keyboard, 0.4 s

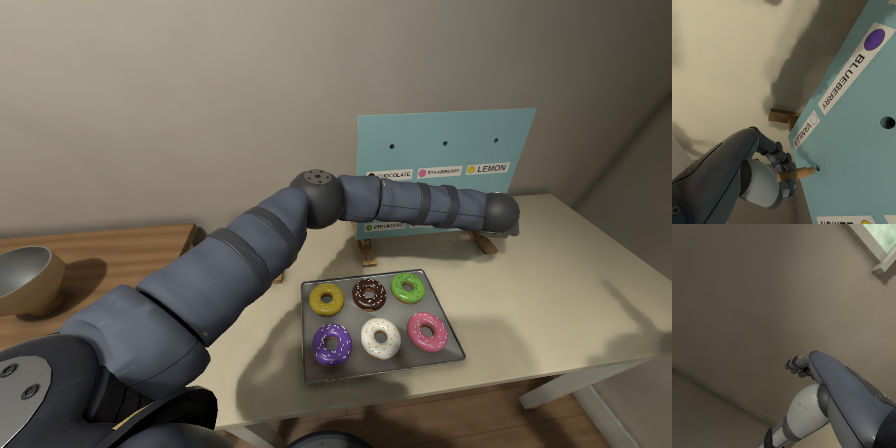R 564 65 128, 39 1 92, 92 3 -39, 96, tips 15 -12 123, 21 106 124, 4 106 125, -13 107 122, -28 104 102. L 396 371 478, 54 0 84, -27 -95 17, 8, tips 15 -31 124, 24 -53 125, 6 -55 125, -10 -42 57, -22 -42 51. Head 24 42. Camera 537, 0 67 74, 100 0 0

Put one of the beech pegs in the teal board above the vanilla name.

L> a1 f2 w8 x8
